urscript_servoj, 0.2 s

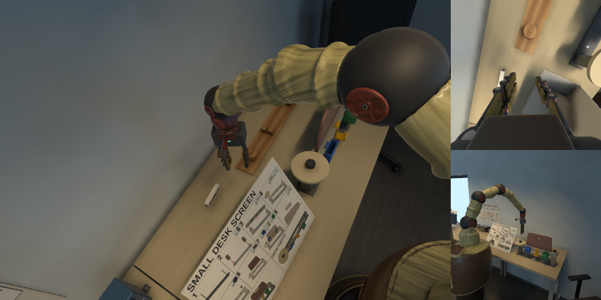R joints 12 25 32 73 0 50 55, 670 -134 179, 0 0 -100, -92 -40 1, 46. Torso joints 249. Base. Camera 327 231 929, 43 -42 -80, -83 -53 -18
servoj([0.2060, 0.4306, 0.5609, 1.2684, -0.0061, 0.8789, 0.9554])
rq_move(166)
set_torso([0.249])
set_base([0.000, 0.000, 0.0000])

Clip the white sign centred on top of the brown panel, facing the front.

servoj([0.1332, 0.5492, 0.5438, 1.1736, 0.0020, 0.8624, 1.1817])
set_base([0.000, 0.000, 0.0001])
